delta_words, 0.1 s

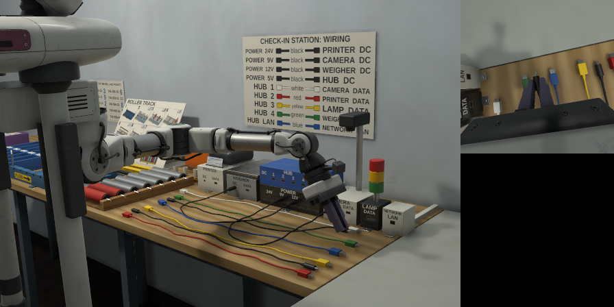R 258 462 1245, 37 87 -33, -68 0 -74, 11. Base. Camera 523, -1 21 98, 100 4 0

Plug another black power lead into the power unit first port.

R left 3 up 31 away 12 ccw 7 close 11 B500500500
